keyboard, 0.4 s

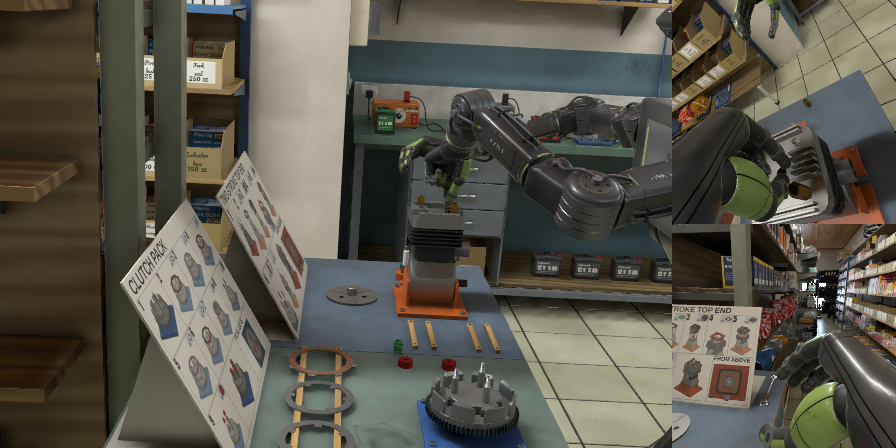R 215 398 1912, -48 62 -62, -85 -49 18, 47, tips 15 16 124, 21 78 126, 4 78 126, -13 78 122, -28 80 109. L 249 384 1577, 1 100 -1, 22 -1 -98, 0, tips 8 -45 119, 15 -65 125, 6 -44 75, -10 -40 66, -21 -38 58. Base. Camera 611, 1 27 96, 100 -5 0

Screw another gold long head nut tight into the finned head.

R> a1 r1 s1 L> a1 f1 s1 q45 z30 thumb 8 13 1 little 0 -1 1 B 0 0 0.1
